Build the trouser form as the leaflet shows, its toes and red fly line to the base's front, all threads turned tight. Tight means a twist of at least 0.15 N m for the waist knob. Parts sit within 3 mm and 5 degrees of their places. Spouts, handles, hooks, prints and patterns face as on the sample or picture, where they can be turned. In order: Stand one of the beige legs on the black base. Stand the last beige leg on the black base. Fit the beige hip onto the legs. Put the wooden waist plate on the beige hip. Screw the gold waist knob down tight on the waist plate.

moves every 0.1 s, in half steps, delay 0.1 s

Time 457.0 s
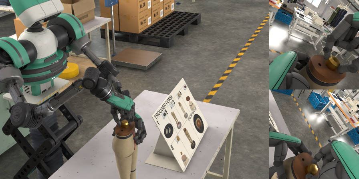C527 R485681540500600500599500512011t515529624i516565625m507545563r490542556l478541551e394678552 L485698542463536415409503541069t520497624i523413625m505412625r489413621l473416609e460691675

hold
Rr499501499
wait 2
Rt501509497i501491497m500500501r500499501l500500501
Rt500496500i500504500m500500502r501499502l500499502
Rt498495500i502505500m500500503r501499503
Rt493497500i507502500m500500503l501499502
Rt487502500i512497500r500500502l501500502
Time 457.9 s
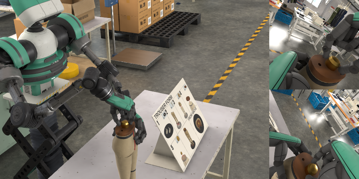C527 R485681540500600500599500512017t513525624i519569625m507545566r491541559l478540553e394678552 L485698542463536415409503541069t520497624i523413625m505412625r489413621l473416609e460691675

Rt485507500i514493500m500500502r500500502
Rt490509500i510492500
Rt500511500i501490499m500500502l500500501
Rt509515498i493486496r500500501
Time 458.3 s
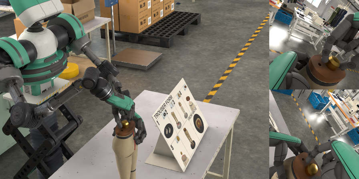C527 R485681540500600500599500512004t500534624i532560625m507544568r491541561l479540555e394678552 L485698542463536415409503541069t520497624i523413625m505412625r489413621l473416609e460691675

Rt513516497i490483494
Rt515510499i493488496l500500501
Rt515510498i493488495
Rt515511497m500500501r500500501
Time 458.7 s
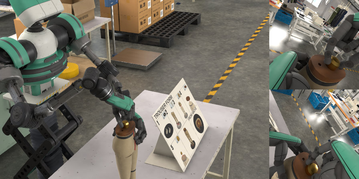C527 R485681540500600500599500512003t503534624i529559625m507545569r491541561l478540556e394678552 L485698542463537415409503541069t520497624i523413625m505412625r489413621l473416609e460691675

Rt515513496i493487494
Rt515514495i493486494
Rt514515494i492486493
Rt514517494
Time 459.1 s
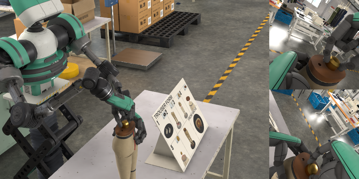C527 R485681540500600500599500513008t508531624i523562625m507545570r491541562l478540556e394678553 L485698542463536415409503541069t520497624i523413625m505412625r489413621l473416609e460691675

R500500496500500500500i495484494
Rt512519493
Rt507499499i496503500 Lm500509499r499505500
Rt506495500i497505500
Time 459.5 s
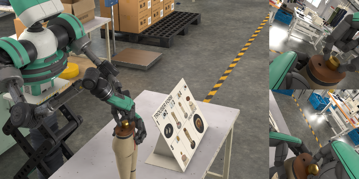C527 R485681540500600500599500513011t512529624i517565625m507545570r491541562l478540556e394678553 L485698542463536415409503541069t520497624i523413625m505412625r489413622l473416609e460691675

Ri498506500
Rt497497500i504503500
Rt489501500i511499500
Rt484505500i516494500
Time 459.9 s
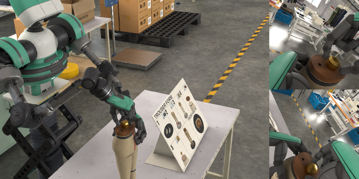C527 R484681540500600500599500513017t512525624i520570625m507545570r491541562l478540556e394678552 L485698542463537415409503541069t520497624i523413625m505412625r488413622l473416609e460691675

Rt486508500i514492500
Rt494510500i505491499
Rt505513499i496487497
Rt513517498i491483495
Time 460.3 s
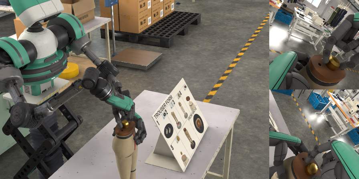C527 R485681540500600500599500513002t500535624i531559625m507545570r491541562l478540556e394678552 L485698542463537415409503541069t520497624i523413625m505412625r488413622l473416609e460691675

Rt515511499i492487496
Rt515510498
Ri493488495
Rt515511496i492487494
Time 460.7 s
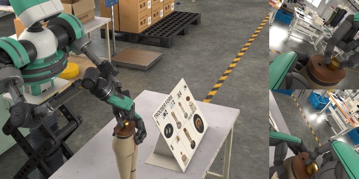C527 R485681540500600500599500513002t503535624i528559625m507545570r491541562l478540556e394678552 L485698542463536415409503541069t520497624i523413625m505412625r488413622l473416609e460691675

Rt516512496
Rt517514495i492487494
Rt518515495
Ri495486494
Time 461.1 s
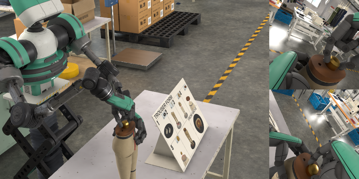C527 R485681540500600500599500514006t503532623i522561625m507545570r491541562l478540556e394678553 L485698542463536415409503541069t520497624i523413625m505412625r488413622l473416609e460691675

Rt518517494i496485494
Rt508499500i495504500
Rt505496500i496507501 Lt491469496i498519499
Rt500493500i497509501 Lt497468496i498517499m499509499r500504500
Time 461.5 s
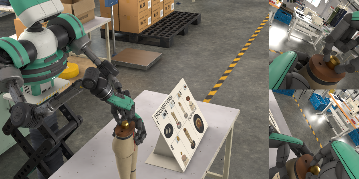C527 R485681541500600500599500513010t518529624i516565625m507545570r491541562l478540556e394678553 L485698542463536415409503541069t520496624i523412625m505411625r488412622l473415609e460691674

Rt497495500i501505500
Rt490498500i508500500
Rt485504500i514496500
Rt484508500i515492500
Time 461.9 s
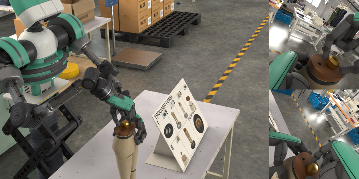C527 R485681540500600500599500513016t508525624i523569626m507545570r491541562l478540556e394678552 L485698542463537415409503541069t521496624i523412625m505411625r488412622l473415609e460691675

Rt491509500i509491499
Rt502512499i500489498
Rt511515498i493485496
Rt513516497i491484494
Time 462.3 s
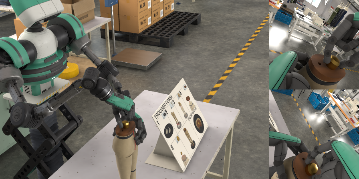C527 R485681540500600500599500513001t502536624i531559625m507545570r491541562l478540556e394678552 L485698542463537415409503541069t521496624i523412625m505411625r488412622l473416609e460691675

Rt514510499i492488496
Rt514510498i492488495
Rt515511497 Lt495468496
Rt516512496i493487494
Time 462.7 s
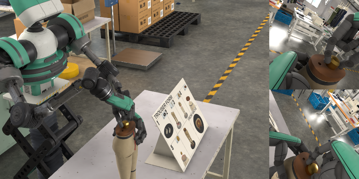C527 R484681540500600500599500513002t503535624i528559625m507545570r491541562l478540556e394678552 L485698542463537415409503541069t521496624i523412625m505411625r488412622l473416609e460691675

Rt517513495i493487494
Rt517514495i492487494
Rt518515495
Ri495486494
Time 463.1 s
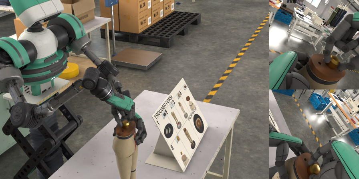C527 R485681541500600500599500514005t512532624i520560624m507545570r491541562l478540556e394678553 L485698542463536415409503541069t522495624i523411625m505410625r488411622l473415609e460691675

Rt510517494 Lt493469496i498519499m499510499
Rt499507497i499493498
Rt495493501i498505501
Rt494482503i497514502
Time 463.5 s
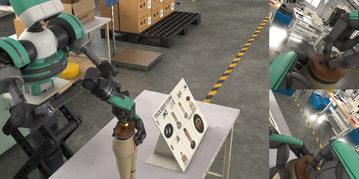C527 R485681541500600500599500513000t523542620i517557623m507545570r491541562l478540556e394678553 L485698541463536415409504541069t522494625i523411625m505410625r488411622l473415609e459691674

Rt494482504 Lt492470496
Ri499508501
Ri501502500
Rt498498500
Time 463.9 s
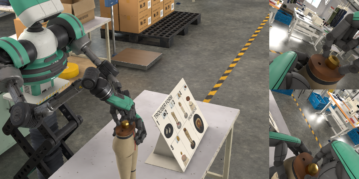C527 R485681540500600500599500513018t517525624i515570625m507545570r491541562l478540556e394678552 L485698542463537415409503541069t521495624i522411625m505411625r488412622l473415609e459691675

Rt500501500i499500500
Rt499500500i499500500m500500502r500500501
Rm500499504r499499503l500500502
Rt499499500 Lt492469496i499518499m500510499
Ri500499500 L502502498500500500500
